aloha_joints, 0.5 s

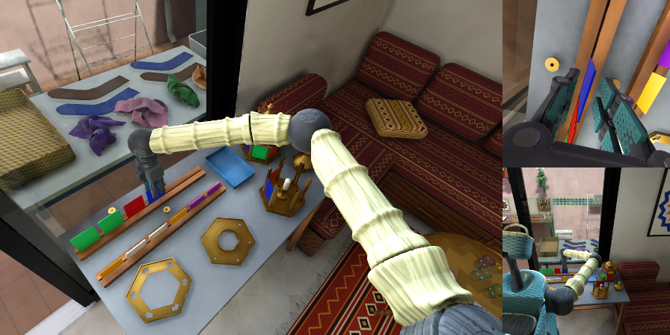R joints 87 27 75 78 -89 -73 134, 865 -97 97, -1 0 -100, -99 -12 1, 30. Torso joints 757. Base. Camera 278 83 948, 42 -48 -77, -63 -76 13
[1.516, 0.475, 1.302, 1.356, -1.555, -1.281, 2.332, 0.27, 0.757, 0.000, 0.000, 0.000]

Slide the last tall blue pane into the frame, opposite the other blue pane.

[1.517, 0.475, 1.302, 1.357, -1.554, -1.281, 2.332, 0.00, 0.757, 0.000, 0.000, 0.000]
